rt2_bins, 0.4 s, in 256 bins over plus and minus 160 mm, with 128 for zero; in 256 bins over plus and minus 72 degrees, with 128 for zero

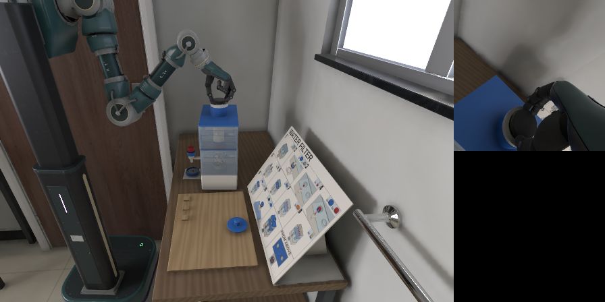R 71 -558 342, 1 1 -100, 23 -97 -1, 40, tips 15 19 124, 24 74 125, 6 75 125, -10 43 56, -22 42 51. Base. Camera -847 -606 628, 87 2 -49, 2 -100 0

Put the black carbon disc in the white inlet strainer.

0 128 128 127 128 128 128 187 128 120 130 128 132 128 128 132 129 128 128 128 128 128 128 128 128 128
